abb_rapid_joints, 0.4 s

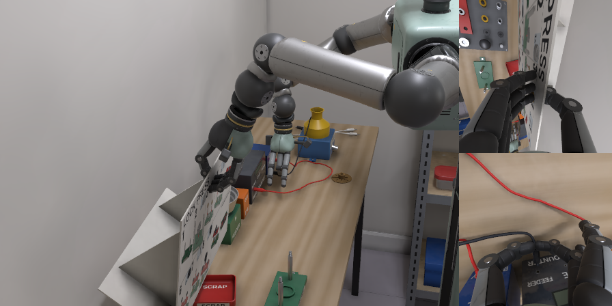R joints 48 57 -74 100 -67 -16 45, 442 -270 39, 0 18 -98, 19 97 18, 0, tips 0 -10 129, 23 78 145, 0 6 131, -23 78 145. L joints 138 73 -125 110 -74 4 -61, 551 420 398, 41 -5 -91, 91 -11 41, 0, tips 0 9 144, 23 -7 146, 0 -7 146, -23 -7 146. Torso joints 848. Base. Camera 335 1607 1056, 13 -89 -44, -99 -13 -4
T_ROB_R: MoveAbsJ [48.5,56.8,-74.2,100.3,-66.6,-16.2,45.4], vmax, fine, tool0;
T_ROB_R: g_MoveTo 0.0;
T_ROB_R: Set_thumb [0.0,-10.0,128.7];
T_ROB_R: Set_index [23.0,77.7,145.0];
T_ROB_R: Set_middle [0.0,6.1,130.9];
T_ROB_R: Set_ring [-23.0,78.1,144.8];
T_ROB_L: MoveAbsJ [138.0,73.0,-125.3,110.4,-74.2,4.4,-60.6], vmax, fine, tool0;
T_ROB_L: g_MoveTo 0.0;
T_ROB_L: Set_thumb [0.0,9.3,144.2];
T_ROB_L: Set_index [23.0,-6.7,146.0];
T_ROB_L: Set_middle [0.0,-6.6,145.8];
T_ROB_L: Set_ring [-23.0,-6.6,145.9];
Set_torso [847.9];
Set_base [0.0,0.0,0.0];

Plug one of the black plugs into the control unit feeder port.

T_ROB_R: MoveAbsJ [48.6,55.8,-73.6,98.4,-66.9,-16.0,44.3], vmax, fine, tool0;
T_ROB_R: Set_thumb [0.0,1.8,121.3];
T_ROB_R: Set_index [23.0,78.3,145.2];
T_ROB_R: Set_middle [0.0,-13.3,116.9];
T_ROB_R: Set_ring [-23.0,78.6,144.6];
T_ROB_L: MoveAbsJ [138.2,73.3,-125.2,110.6,-74.2,4.2,-60.7], vmax, fine, tool0;
T_ROB_L: Set_thumb [0.0,-15.4,128.5];
T_ROB_L: Set_index [23.0,5.4,140.3];
T_ROB_L: Set_middle [0.0,5.1,140.6];
T_ROB_L: Set_ring [-23.0,5.3,140.3];
Set_base [0.0,0.1,0.0];
